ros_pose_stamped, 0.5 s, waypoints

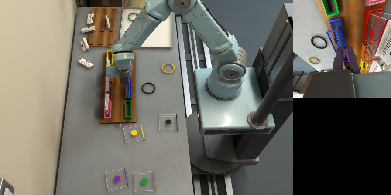R 507 0 94, -2 -2 -100, 100 0 -2, 13. Base. Camera 442 833 1281, -2 -53 -85, -100 3 0
pose: {position: {x: 0.5072, y: 0.0000, z: 0.0938}, orientation: {x: 0.706, y: 0.708, z: -0.014, w: 0.001}}
gripper: {position: 0.0130}
base: {forward: 0.0000, left: 0.0000, turn_left: 0.000}

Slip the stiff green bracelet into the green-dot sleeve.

pose: {position: {x: 0.5042, y: -0.0089, z: 0.1231}, orientation: {x: 0.710, y: 0.704, z: -0.014, w: 0.001}}
base: {forward: 0.0000, left: -0.0001, turn_left: 0.000}
